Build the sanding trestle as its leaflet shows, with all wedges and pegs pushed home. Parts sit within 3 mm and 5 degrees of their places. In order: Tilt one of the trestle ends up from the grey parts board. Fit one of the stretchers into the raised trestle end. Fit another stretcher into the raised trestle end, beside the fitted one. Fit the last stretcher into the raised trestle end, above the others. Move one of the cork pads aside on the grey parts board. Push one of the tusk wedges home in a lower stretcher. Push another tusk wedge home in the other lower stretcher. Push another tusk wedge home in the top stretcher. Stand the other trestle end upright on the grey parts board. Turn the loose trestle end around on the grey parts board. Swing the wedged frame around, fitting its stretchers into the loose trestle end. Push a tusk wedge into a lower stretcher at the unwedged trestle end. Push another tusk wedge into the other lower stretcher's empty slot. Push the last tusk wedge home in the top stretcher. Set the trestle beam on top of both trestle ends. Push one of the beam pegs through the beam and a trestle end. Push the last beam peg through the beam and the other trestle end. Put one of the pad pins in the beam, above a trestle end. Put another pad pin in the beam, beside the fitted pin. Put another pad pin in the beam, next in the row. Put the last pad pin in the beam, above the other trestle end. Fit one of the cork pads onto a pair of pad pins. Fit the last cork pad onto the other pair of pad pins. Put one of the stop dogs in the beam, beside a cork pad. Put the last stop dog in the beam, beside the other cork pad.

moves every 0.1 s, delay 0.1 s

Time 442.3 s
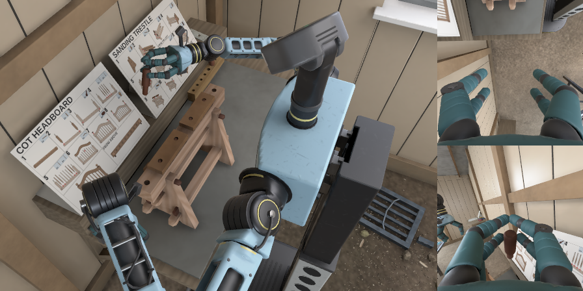C553 R448681443419488443441517579000t519492630i519505631m481518631r481482631e563705502 L443705332491599505589511455072t519544631i519456631m481456631r481544631e486680270

R503515439510493496500e470434516
R503513447509494496500e466425510
R503513454509495496500e465427504
R503513453510494496500e461430494
R502515446511494495500e454434485
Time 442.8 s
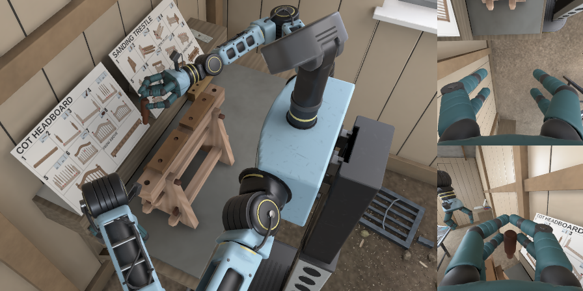C553 R449687421424498435435511575000t519492630i519505631m481518631r481482631e549680506 L443705332491599505589511455072t519544631i519456631m481456631r481544631e487680270

R501517438512493495500e446436474
R501518433513493495500e443439464
R501519431514493495500e443443454
R502519429514493495500
R502521437512494495500
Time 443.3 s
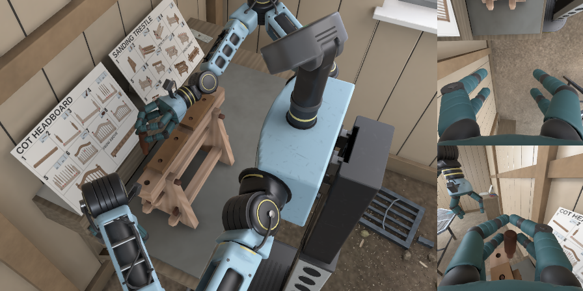C553 R449694395431513428428504569000t519492630i519505631m481518631r481482631e528658492 L443705332491599505589511455072t519544631i519456631m481456631r481544631e486680270

R503525454509495497500
R503525473
R503518488
R503510496501499499500
hold
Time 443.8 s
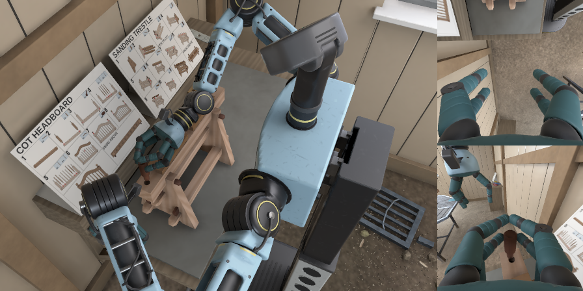C553 R449702383435520427425500566000t519492630i519505631m481518631r481482631e519654482 L443705331491599505589511455072t519544631i519456631m481456631r481544631e486680270

R502501499
hold
hold
hold
hold
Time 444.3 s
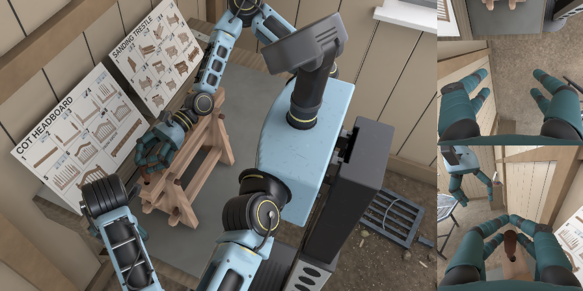C553 R449702382435521427425501566000t519492630i519505631m481518631r481482631e518654482 L443705331491599506589511455072t519544631i519456631m481456631r481544631e487680270

hold
hold
R502499501
R502499502
hold
hold
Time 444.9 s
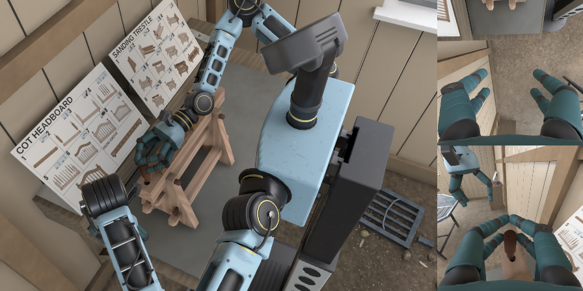C553 R449702383435521427425501566000t519492630i519505631m481518631r481482631e518654482 L443705331491599506589511455072t519544631i519456631m481456631r481544631e487680270

hold
R502500500
hold
hold
hold
hold
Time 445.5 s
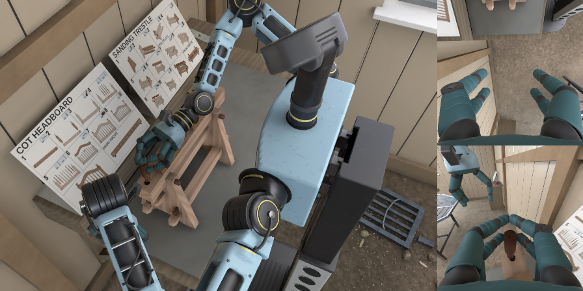C553 R449702383435521427425501566000t519492630i519505631m481518631r481482631e518654482 L443705331491599505589511455072t519544631i519456631m481456631r481544631e486680270

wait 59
R500502501501500501500
R498505501502500502500
R498508501
R499510501
R501511501
R502513501
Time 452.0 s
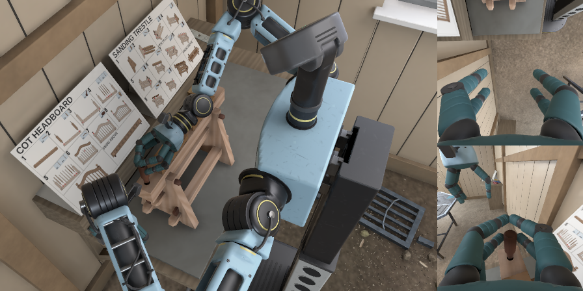C553 R448706383435522427425498566000t519492630i519505631m481518631r481482631e517656482 L443705331491599505589511455072t519544631i519456631m481456631r481544631e486680270

R502515501
R502518500
R502518500
R502516500
R501511501
